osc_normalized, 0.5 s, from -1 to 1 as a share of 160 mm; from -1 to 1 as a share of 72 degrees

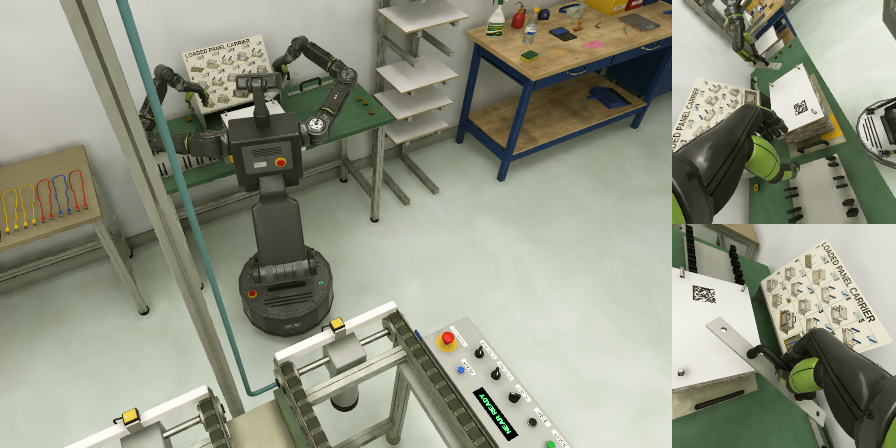R 543 -123 1132, 1 1 -100, 44 90 1, 0, tips 16 43 123, 20 52 126, 4 48 122, -13 48 122, -28 51 109. L 341 275 1164, 0 0 -100, -43 90 0, 50, tips 15 -15 124, 21 -79 125, 4 -79 125, -13 -80 121, -28 -81 110. Base. Camera -1688 6 2442, 67 -12 -73, -19 -98 -1

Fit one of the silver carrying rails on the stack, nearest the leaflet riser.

[-0.080, 0.713, -0.063, 0.004, 0.004, -0.343, 0.99, 0.000, 0.000, 0.000, 0.000, 0.000, 0.000, 0.000, 0.000, 0.000, 0.000, 0.000, 0.000, 0.000, 0.000, 0.000, 0.000, 0.005, -0.001, 0.000, 0.000, 0.000, -0.04, 0.000, 0.000, 0.000, 0.000, 0.000, 0.000, 0.000, 0.000, 0.000, 0.000, 0.000, 0.000, 0.000, 0.000, 0.000, 0.000, 0.000, 0.000]
